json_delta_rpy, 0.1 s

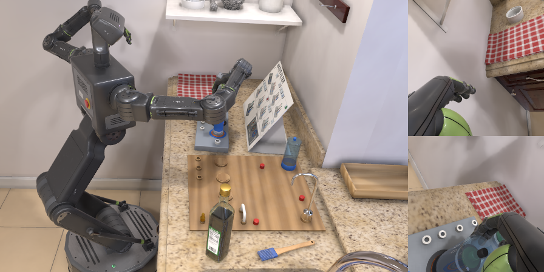R 501 -178 158, -1 -1 -100, -1 100 -1, 55, tips 15 11 124, 24 80 125, 6 81 125, -10 41 66, -21 39 59. L 261 405 250, 0 -1 -100, -100 0 0, 96, tips 15 12 123, 21 -106 124, 4 -106 125, -13 -107 122, -28 -104 102. Base. Camera -466 -1403 1022, 48 67 -57, 83 -55 7

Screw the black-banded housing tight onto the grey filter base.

{"right": {"rotation": {"roll": 0.2, "pitch": 0.0, "yaw": -10.3}, "grip": 0.41, "thumb": {"thumb_x": 0.2, "thumb_y": 4.6, "thumb_z": -0.5}, "ring": {"ring_x": 0.0, "ring_y": 0.0, "ring_z": -1.6}}}
